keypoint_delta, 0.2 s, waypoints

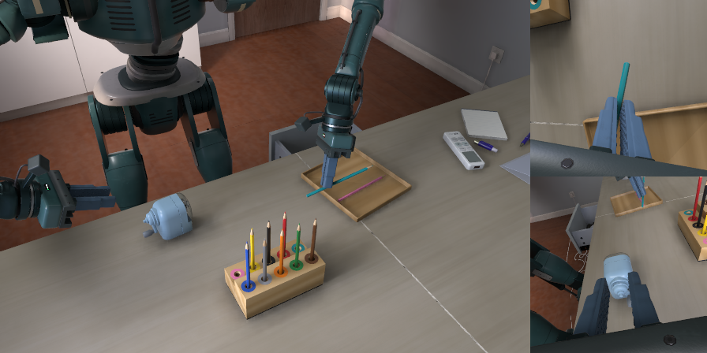R -300 589 630, 76 42 50, 54 1 -84, 22. L 141 687 785, -12 92 -38, -16 36 92, 6. Base. Camera 762, 0 65 76, 100 0 0

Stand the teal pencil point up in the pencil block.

R500501500500499500500499500 L477493485521499490514501501 B500500500
